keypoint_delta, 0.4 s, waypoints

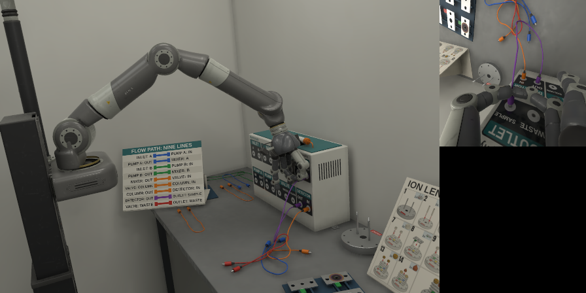R 221 490 1341, 25 94 -25, -44 34 83, 0, tips 0 -13 158, 30 97 175, 0 8 160, -30 97 175. Base. Camera 689, -3 25 97, 99 11 0

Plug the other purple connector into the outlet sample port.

R491494499516498511515498510t500507496i500498501m500488493r500499501 B500500500
